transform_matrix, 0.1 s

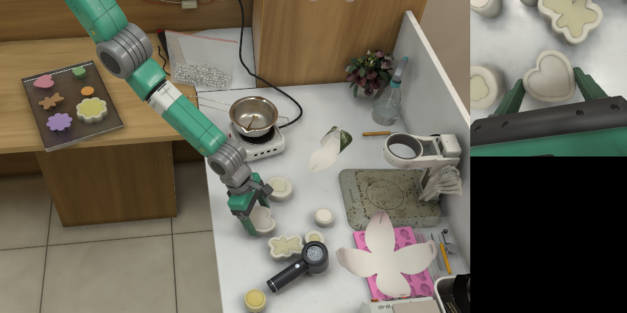R 455 -332 25, 36 -21 -91, -50 -86 0, 82. Base. Camera 254 -1142 1248, 10 64 -76, 99 -13 2
matrix: 0.785 -0.502 0.364 0.455 -0.456 -0.865 -0.211 -0.332 0.420 0.000 -0.907 0.025; gripper: 0.082
base: 0.000 0.000 0.000

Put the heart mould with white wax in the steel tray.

matrix: 0.784 -0.502 0.365 0.455 -0.455 -0.865 -0.212 -0.331 0.422 0.000 -0.906 0.053; gripper: 0.076
